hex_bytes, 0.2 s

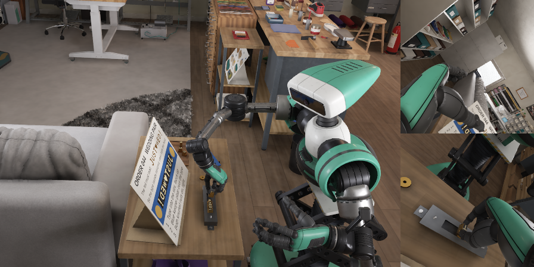R 102 964 1094, -17 98 -8, 99 17 1, 2, tips 15 35 124, 16 61 126, 6 44 68, -10 41 60, -21 40 55. L 220 652 675, -71 -11 69, 70 -1 72, 96, tips 15 12 123, 21 -106 124, 4 -106 125, -13 -107 122, -28 -104 102. Base. Camera 1029, 3 54 84, 100 -6 0

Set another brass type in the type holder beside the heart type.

7E77FC80D7FD7F27F3FFF800800800800800800800800800800800800800800800800800800800800800000800800800800800800800800800800800800800800800800800800
